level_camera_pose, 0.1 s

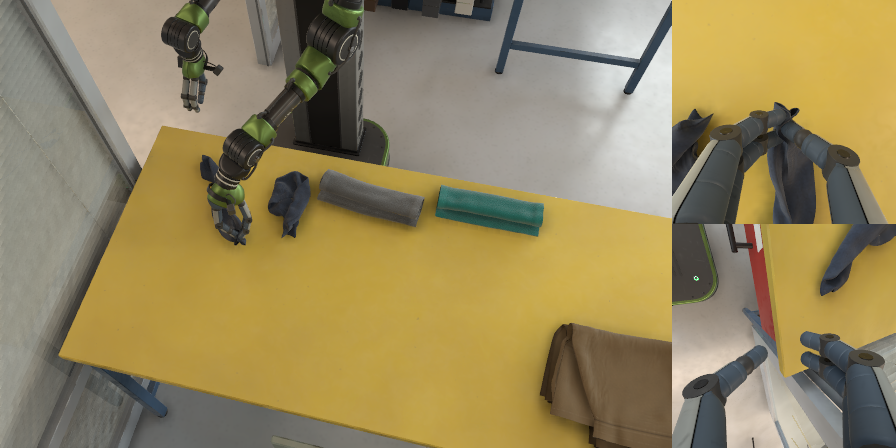R -443 1434 1170, -10 90 -41, -21 -43 -88, 33, tips 0 -26 145, 12 25 147, -12 25 146. L -300 1448 759, 13 89 -45, -96 0 -27, 0, tips 0 6 145, 12 -7 147, -12 -6 147. Base. Camera 2328, -3 88 47, 100 3 0
R389859542490590459479457412033t500500500i500500500m500500500 L425862440513589455404500473000t500500500i500500500m500500500 B500500500

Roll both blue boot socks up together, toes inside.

Ri500500499m500501500 L427866437514589457405501470000t500484491i500513494m500513494
